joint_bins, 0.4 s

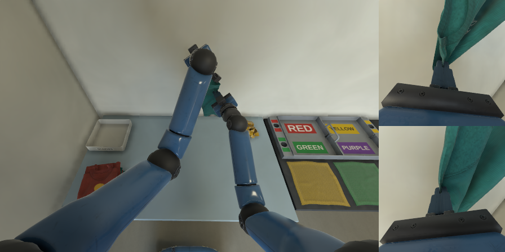R joints -5 18 96 17 -33 -48, 747 -128 440, 96 24 -13, -27 80 -53, 3. L joints -28 50 86 -30 -74 55, 772 -27 612, 92 6 -40, -27 83 -49, 3. Torso joints 822. Base. Head 0 50. Camera 108 0 963, 64 0 -77, 0 -100 0

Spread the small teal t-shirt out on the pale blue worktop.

138 140 128 134 93 82 16 140 122 136 157 127 152 16 128 128 128 128 128 128
